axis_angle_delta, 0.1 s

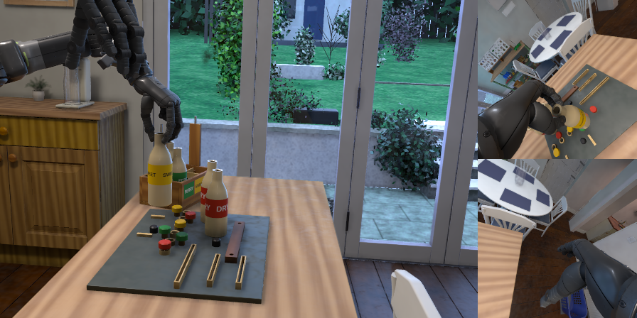R 595 -288 461, 0 0 -100, 94 -34 0, 96, tips 15 -12 123, 21 106 124, 4 106 125, -13 107 122, -28 104 102. L 492 193 273, 0 0 -100, -100 9 0, 18, tips 14 -29 124, 24 -62 125, 6 -62 125, -10 -43 56, -22 -42 50. Base. Camera 898 -899 494, -19 96 -23, 98 21 4

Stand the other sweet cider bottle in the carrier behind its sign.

right position: 0.0 0.0 0.0; thumb: 0.0 0.0 0.0
left position: -0.2 5.2 1.6; rotation: 0.83 0.55 0.07 0.2; gripper: 0.3; thumb: 0.3 -2.3 -0.8; index: -0.2 1.2 -0.4; middle: 0.0 1.1 -0.5; ring: 0.0 0.0 0.0; little: 0.1 0.0 0.0
base: 0.0 0.0 0.0
